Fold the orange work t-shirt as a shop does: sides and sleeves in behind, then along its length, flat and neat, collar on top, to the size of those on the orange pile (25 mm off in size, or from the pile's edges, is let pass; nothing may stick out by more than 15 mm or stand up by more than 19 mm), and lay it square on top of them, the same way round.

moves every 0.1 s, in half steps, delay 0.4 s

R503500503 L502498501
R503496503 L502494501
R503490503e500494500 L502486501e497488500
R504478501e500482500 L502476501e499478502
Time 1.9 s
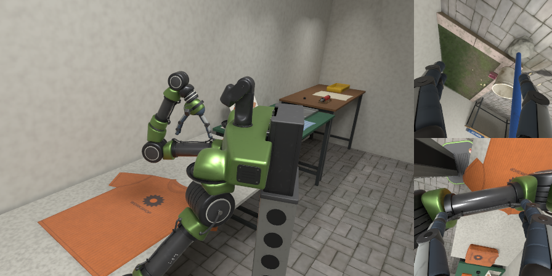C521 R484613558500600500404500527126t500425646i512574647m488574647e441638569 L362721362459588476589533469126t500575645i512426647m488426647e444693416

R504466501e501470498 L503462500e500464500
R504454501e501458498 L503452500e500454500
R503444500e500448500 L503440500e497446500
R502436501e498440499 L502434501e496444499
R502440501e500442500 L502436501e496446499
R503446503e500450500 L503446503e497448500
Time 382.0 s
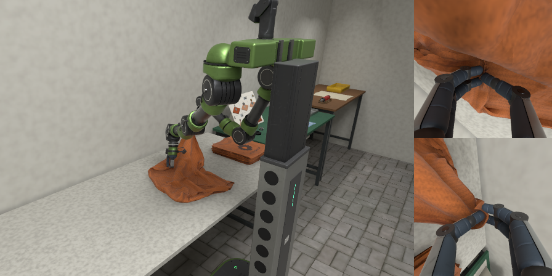C521 R470663717442567546447426541000t500495640i512506644m488508644e551644642 L445709665483596520524524406000t500505640i512492643m488492643e482617596

L501498496t500501501i500502500m500501500
Lt500500501i500503500m500502500
Lt500494497i500507497m500507497
L501498496m500506498
Lt500486492i500513494m500513494
L501500496t500477485i500521489m500520489
Lt500477485m500520489
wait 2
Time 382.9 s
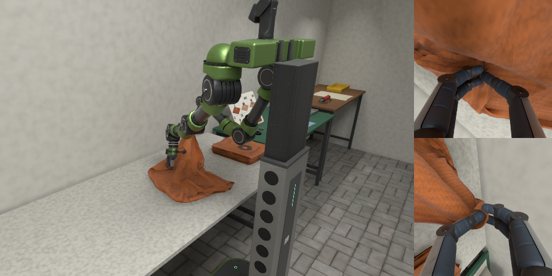C521 R470663717442567546447426541000t500495640i512506644m488508644e551644642 L445709665483596520524524406000t500505642i512492645m488493645e482616597

hold
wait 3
L501484496504496501500
L500472494506492502500
L498462490509490505500
L498456487510488506500
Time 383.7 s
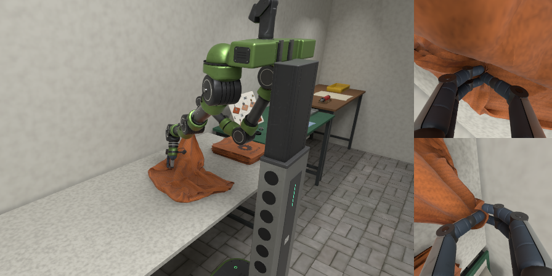C521 R470663717442567546447426541000t500495640i512506644m488508644e551644642 L445709665483596520524524406000t500504641i512494644m488495644e482616597

L496454486512486508500
L493454486513484509500
L492454485515484507500
L490454484516484506500
L486454483516484506500
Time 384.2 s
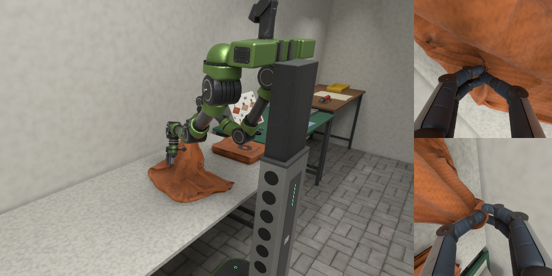C521 R470663717442567546447426541000t500495640i512506644m488508644e551644642 L444703664479595524529529409000t500504641i512494644m488495644e484624590

L484456481516482506500
L482456481516482506500
L480460480516482506500
L479462479516484506500
L477466478516484506500
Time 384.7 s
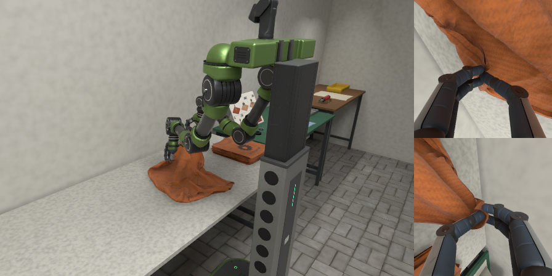C521 R470663717442567546447426541000t500495640i512506644m488508644e551644643 L442694661471591531537540417000t500504641i512494644m488495644e487633581

L477468478516486506500i500520489
L476472479513486506500
L477476480512488505500
L480480483510488504500
L488486487507492504500
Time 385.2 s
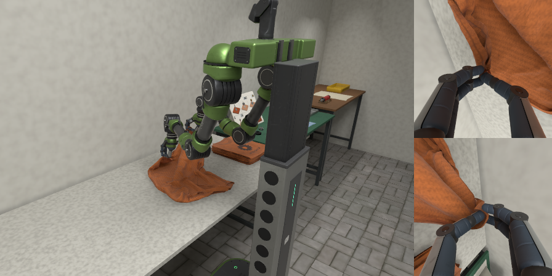C521 R470663717442567546447426541000t500495640i512506644m488508644e551644642 L437686658463585537545551427000t500504641i512494644m488495643e489638574

hold
hold
hold
hold
hold
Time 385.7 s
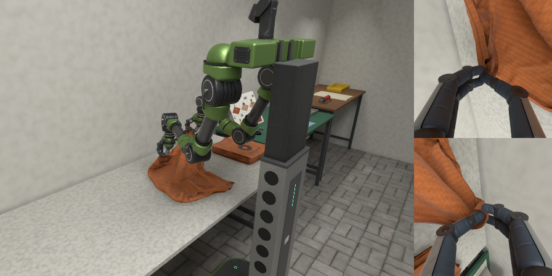C521 R470663717442567546447426541000t500495640i512506644m488508644e551644643 L433681654457581540549558435000t500504641i512494644m488496643e489640569

hold
L502500501
hold
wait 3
R501492496502500501500 L492488488503498503500
R502488494505500504500 L483478477506498505500
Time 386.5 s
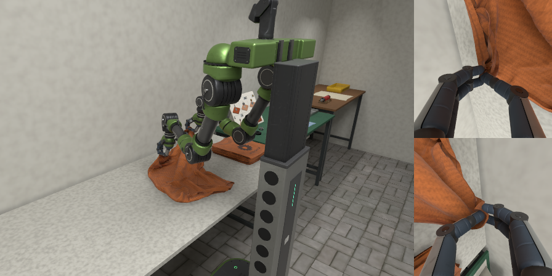C521 R470663717442567546447426541000t500495640i512506644m488508644e551644643 L433681655457581540549558435000t500504641i512494644m488496643e489640569

R502482491505500507500 L475470468509496508500
R504480490505500507500 L473468464511494509500
R502478491505500507500 L473466464512494510500
R502478491505500507500 L473464464512494510500
R502476491506500508500 L473462464512494510500
R501474490506500508500 L472460465512494510500
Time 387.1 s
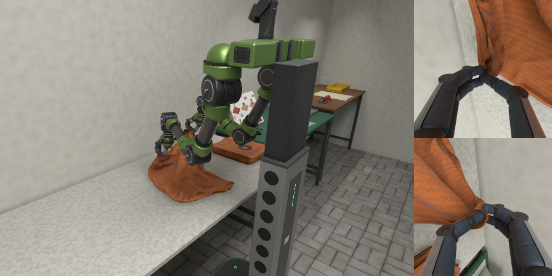C521 R470661716440565547449424540000t500495640i512506644m488508644e552645642 L430678652454578542548562438000t500504641i512494644m488496643e490641566

R501472490506500508500 L473460464512494510500
R501472490506500508500 L473458464512494510500
R502470489506500508500 L472456462514494512500
R502470489506500508500 L473454464514494512500
R502468489506500508500 L473452464514492512500
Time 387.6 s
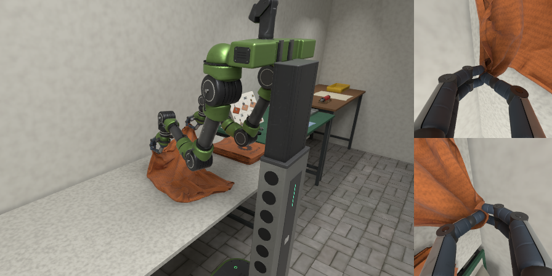C521 R470657715437560550453420537000t500495640i512506644m488508644e554646640 L424670645447571547546570446000t500504641i512494644m488496643e491644560

R502466489508500509500 L475452465514492512500
R501464490508500509500 L475450465514494512500
R501462490508500509500 L475448465512494513500
R502462489508500509500 L476446463514496515500
R500460487509500511500 L476444463514496515500
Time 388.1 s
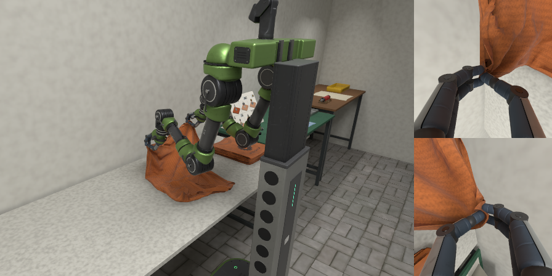C521 R470650713434554552458416533000t500495640i512506644m488508644e555646638 L418661637439562550543578455000t500504641i512494644m488496643e492646554

R500458487511500512500 L476444463515498513500
R499456486511500512500 L478442465514498512500
R500454484509500513500 L478442465514498512500
R499454486508500512500 L478440465515498513500
R499452486509500513500 L476438466515498513500
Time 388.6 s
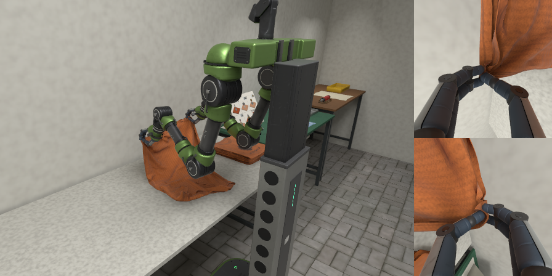C521 R470642711430546555464411528000t500495640i512506644m488508644e557647636 L412650630432551554536586464000t500504641i512494644m488496643e493648550

R499450486511500512500 L478438468514498515500
R499450486511500512500 L481436470514498515500
R500448487509500511500 L484438473514498515500
R500448487509500511500 L486436477515498513500
R502446489509500513500m500480489 L487436478515498513500
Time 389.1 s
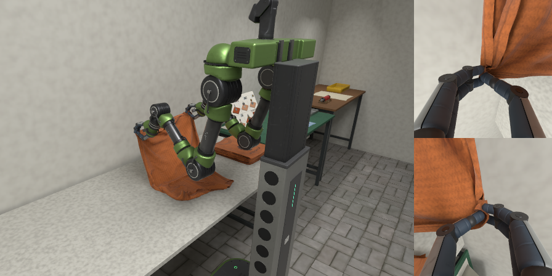C521 R469633708426535558473406522000t500495640i512506644m488508644e558648634 L407637623428539558529592474000t500504641i512494644m488496643e493648547

R502446491509500513500 L489436482514498512500
R502444491509500513500 L492436485512498513500
R502444491511500512500 L493436486512500513500
R504442493511500512500 L493436486511500515500
R504442493511500512500 L493436486509500513500
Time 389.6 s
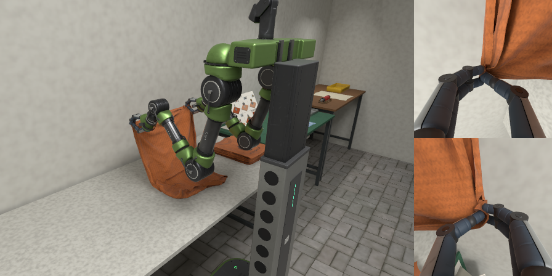C521 R469621706424524560482403515000t500495640i512506644m488508644e558648634 L403622618424524560519597485000t500504641i512494644m488496643e492648545

R502440494509500513500 L494436489509500513500
R502440494509500513500 L495438490509500513500
R502440494509500513500 L495438490511500512500
R504440495511500512500 L497438492511498512500
R504440495511500512500 L497438492511498512500
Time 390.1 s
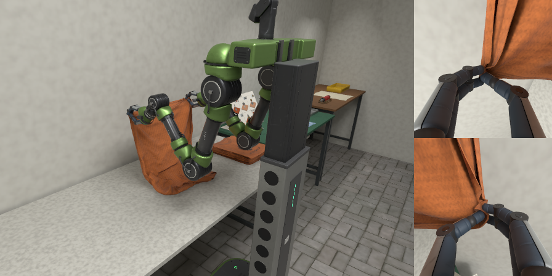C521 R469610705422514561489401509000t500495640i512506644m488508644e557648634 L401610616422514562511599492000t500504641i512494644m488496643e490648546

R504442495511500512500 L498440493508498512500
R504442495509500511500 L498442493508500512500
R504442495509500511500 L500442494508500512500
R503442497509500511500 L500444494509500511500
R503444497509500511500 L500446494509500511500
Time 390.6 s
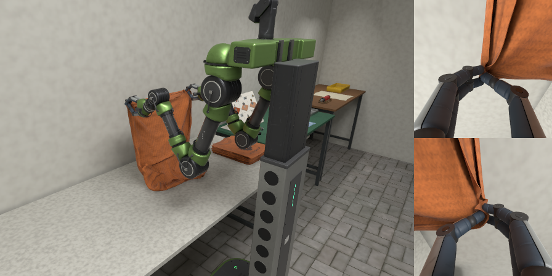C521 R469597704421502562498400502000t500495640i512506644m488508644e554647636 L400597615421502562502600499000t500504641i512494644m488496643e486646548

R504448498508500509500 L501450496508500509500
R504464498505500507500 L501464496
R504480498
hold
hold
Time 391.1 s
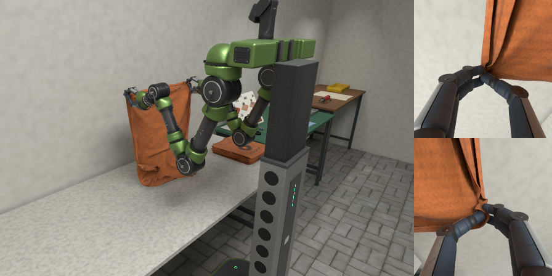C521 R469585703421492561506400495000t500496640i512506644m488508644e551645639 L399586614422492562494600505000t500504641i512494644m488496643e482645551

hold
hold
L501500498
R503498500 L501498498
R503488500e499488502 L501490498e500490500
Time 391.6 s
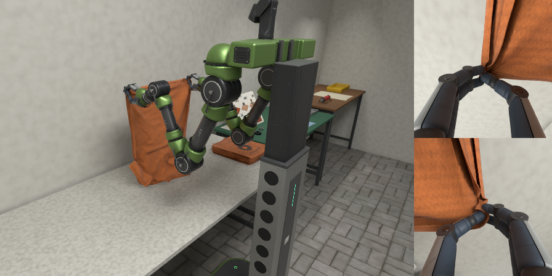C521 R469582703422489561508401494000t500496640i512506644m488508644e549644640 L399582614422490562492599506000t500504641i512494644m488496643e480644552

R503474500e500474500 L501476498e501476498
R503458500e500458500 L503458497e501458498
R503446500e497448503 L503444497e499448502
R504434498e491440508 L503432497e492440506
R503436500e492440506 L501436498e493442505
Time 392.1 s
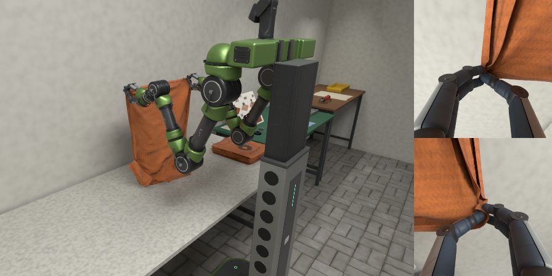C521 R469581703422489561508401494000t500496640i512506644m488508644e549644640 L399581614422490562492599506000t500504641i512494644m488496643e480643552

R503440500e495442503 L501440498e496444502
R503446500e500446500 L501446498e500446500
R503444500e499444502 L503444497e499446502
R504444498e499446502 L503444497e500446500
R503444500e499446502 L503444497e500446500
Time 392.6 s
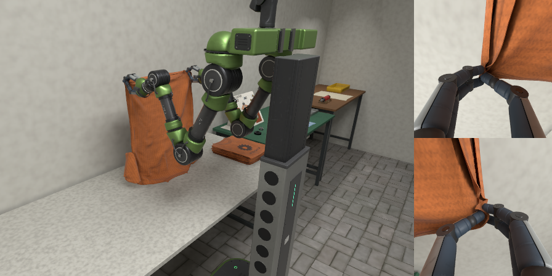C521 R469569703422489561508401494000t500496640i512506644m488508644e548633641 L399569614422490562492599506000t500504641i512494644m488496643e479633553

R503448500e501446498 L500448497e501448498
R503446500e500446500 L500446497e500446500
R503446500e500446500 L501446498e501446498
R503444500e500446500 L501444498e500446500
R503450500e503448497 L503450497e505448497
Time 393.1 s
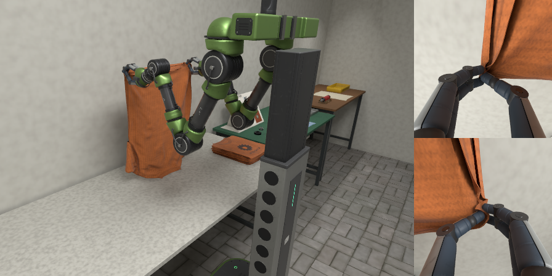C521 R469557703422490561508401494000t500496640i512506644m488508644e548622641 L399557614422490562492599506000t500504641i512494644m488496643e479621553

R504462498e509454492 L503462497e511456491
R504478498e509472492 L503478497e509472492
hold
hold
hold
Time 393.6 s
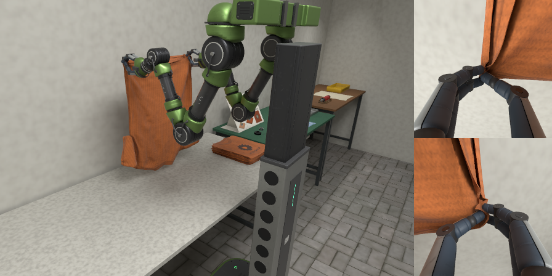C521 R469546703422489561508401494000t500496640i512506644m488508644e548610641 L399546614422490562492600506000t500504641i512494644m488496643e479610553

hold
hold
hold
hold
hold
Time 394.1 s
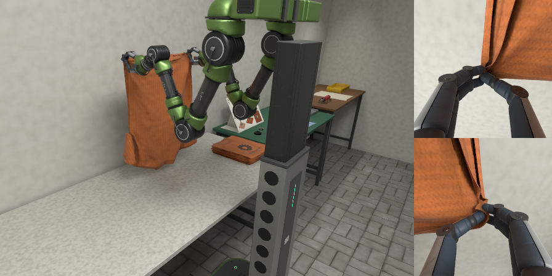C521 R469544703422489561508401494000t500496640i512506644m488508644e549607640 L399544614422490562492599506000t500504641i512494644m488496643e480606552

hold
hold
hold
hold
hold
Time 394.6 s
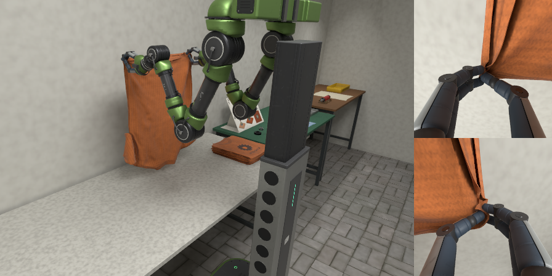C521 R469544703422489561508401494000t500496640i512506644m488508644e549607640 L399544614422490562492599507000t500504641i512494644m488496643e480606552

hold
B499501500
B496506500
B490514500
B484523500
